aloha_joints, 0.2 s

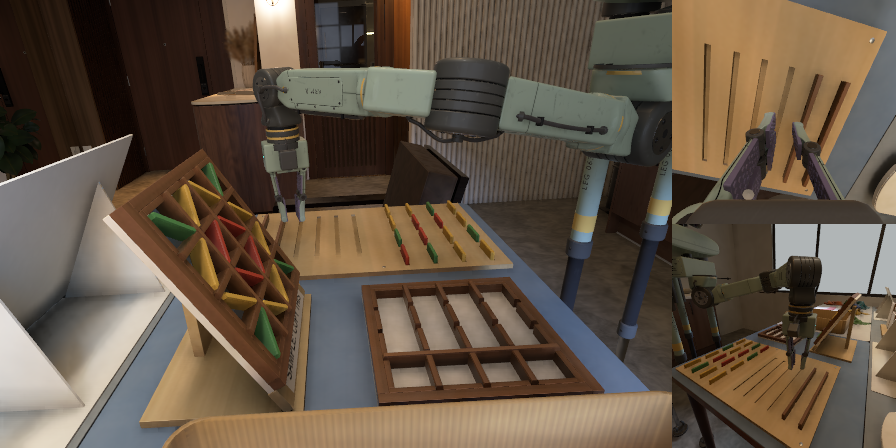R joints -10 103 92 75 76 92 30, 761 -281 68, -1 0 -100, 100 -7 -1, 21. Torso joints 589. Base. Camera 915 489 354, -28 -88 -38, -94 33 -5
[-0.181, 1.797, 1.608, 1.309, 1.334, 1.602, 0.516, 0.18, 0.589, 0.000, 0.000, 0.000]

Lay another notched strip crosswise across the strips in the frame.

[-0.082, 1.773, 1.626, 1.174, 1.367, 1.601, 0.694, 0.18, 0.589, 0.000, 0.000, 0.000]
